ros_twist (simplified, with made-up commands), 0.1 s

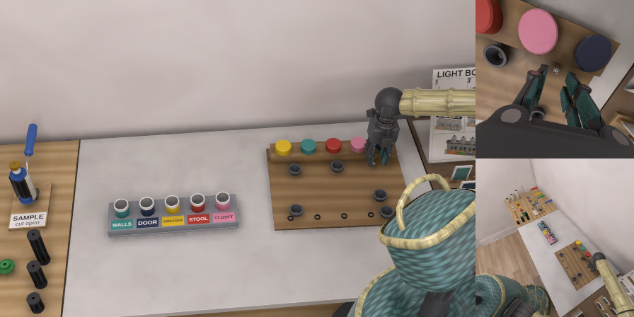R 611 -488 65, 1 0 -100, -51 -86 -1, 34. Base. Camera -207 633 1551, 54 -39 -75, -59 -81 0

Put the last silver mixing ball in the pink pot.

twist: {linear: {x: 0.003, y: 0.001, z: -0.022}, angular: {x: 0.00, y: 0.00, z: 0.00}}
gripper: {position: 0.034}
cmd_vel: {linear: {x: 0.000, y: 0.000}, angular: {z: 0.00}}
